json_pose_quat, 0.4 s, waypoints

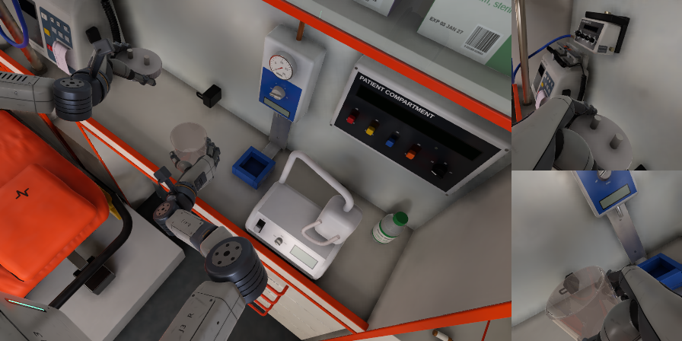R 537 159 106, 45 81 -37, 88 -46 5, 78, tips 15 1 125, 21 95 125, 4 93 125, -13 91 122, -27 93 108. L 550 306 295, 77 -13 -62, -26 -96 -11, 94, tips 14 6 124, 21 -103 125, 4 -101 126, -12 -93 122, -28 -96 107. Camera 218 -221 858, 43 24 -87, 59 -80 7
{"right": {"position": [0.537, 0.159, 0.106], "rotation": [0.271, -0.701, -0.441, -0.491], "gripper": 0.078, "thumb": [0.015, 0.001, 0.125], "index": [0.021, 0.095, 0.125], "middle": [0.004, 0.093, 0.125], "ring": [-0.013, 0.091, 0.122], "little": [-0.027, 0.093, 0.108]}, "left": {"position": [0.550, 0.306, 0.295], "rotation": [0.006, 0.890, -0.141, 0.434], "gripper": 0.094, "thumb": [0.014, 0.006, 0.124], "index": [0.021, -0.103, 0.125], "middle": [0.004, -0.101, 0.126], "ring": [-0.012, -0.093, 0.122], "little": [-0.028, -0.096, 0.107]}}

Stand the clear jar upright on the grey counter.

{"right": {"position": [0.537, 0.165, 0.078], "rotation": [0.251, -0.719, -0.412, -0.500], "gripper": 0.063, "thumb": [0.018, 0.043, 0.120], "index": [0.020, 0.071, 0.126], "middle": [0.004, 0.083, 0.124], "ring": [-0.012, 0.087, 0.122]}, "left": {"position": [0.563, 0.323, 0.204], "rotation": [-0.036, 0.910, -0.087, 0.404], "gripper": 0.079, "thumb": [0.014, -0.030, 0.126], "index": [0.019, -0.074, 0.129], "middle": [0.006, -0.082, 0.125], "ring": [-0.012, -0.094, 0.122], "little": [-0.028, -0.095, 0.107]}}
